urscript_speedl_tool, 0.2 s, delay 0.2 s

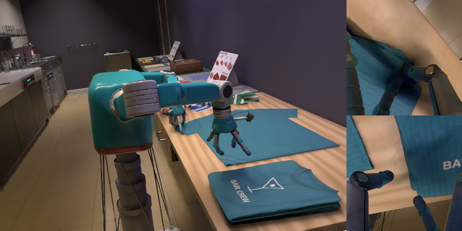R 143 440 1007, 9 99 8, -79 12 -60, 43, tips 0 -28 123, 95 0 110, 0 28 123, -93 0 111. L -32 544 1596, -1 100 1, -98 0 -18, 4, tips 0 8 122, 92 0 112, 0 -9 122, -91 0 113. Base. Camera 1357, -3 29 96, 99 11 0

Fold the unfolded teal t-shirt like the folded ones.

speedl(in_tool([-0.054, -0.058, 0.041, -0.03, -0.14, -0.14]), a=5) # right
rq_move(167) # right
set_thumb([0.000, 0.000, 0.000]) # right
set_index([0.000, 0.000, 0.000]) # right
set_middle([0.000, 0.000, 0.000]) # right
set_ring([0.000, 0.000, 0.000]) # right
speedl(in_tool([0.000, 0.000, 0.000, 0.00, 0.00, 0.00]), a=5) # left
rq_move(242) # left
set_thumb([0.000, 0.000, 0.000]) # left
set_index([0.000, 0.000, 0.000]) # left
set_middle([0.000, 0.000, 0.000]) # left
set_ring([0.000, 0.000, 0.000]) # left
set_base([0.000, 0.000, 0.00])
